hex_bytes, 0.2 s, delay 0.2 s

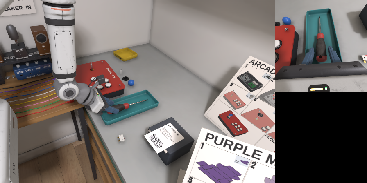R -75 519 521, 63 70 34, 48 0 -88, 44. Base. Camera 554, 4 63 77, 100 -6 0

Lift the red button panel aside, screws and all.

89879E7627FF78E8D63CC800800800
